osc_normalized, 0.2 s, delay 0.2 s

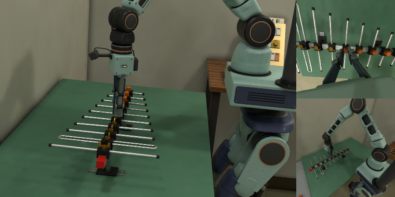R 449 236 145, 1 0 -100, 34 -94 0, 17. Base. Camera 275 1578 658, 6 -94 -33, -99 -9 8

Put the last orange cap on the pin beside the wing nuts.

[-0.003, 0.002, -0.002, 0.000, 0.000, 0.000, 1.00, 0.000, 0.000, 0.000]
